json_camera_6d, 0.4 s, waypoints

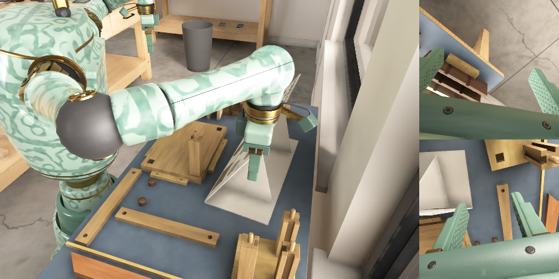R 95 52 631, -1 80 60, -25 58 -78, 56. L -241 -385 1216, 0 80 60, -19 -59 78, 110. Base. Camera 682, 0 -80 -60
{"right": {"position": [0.095, 0.052, 0.631], "rotation": [0.969, 0.157, -0.188, -0.245, 0.581, -0.776], "gripper": 0.056}, "left": {"position": [-0.241, -0.385, 1.216], "rotation": [-0.981, 0.114, -0.158, -0.194, -0.589, 0.784], "gripper": 0.110}, "base": [0.000, 0.000, 0.000]}

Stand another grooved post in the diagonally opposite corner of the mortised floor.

{"right": {"position": [0.169, 0.102, 0.609], "rotation": [0.974, 0.139, -0.180, -0.227, 0.582, -0.781], "gripper": 0.056}, "left": {"position": [-0.241, -0.385, 1.217], "rotation": [-0.981, 0.113, -0.158, -0.194, -0.589, 0.785], "gripper": 0.110}, "base": [0.000, 0.000, 0.000]}
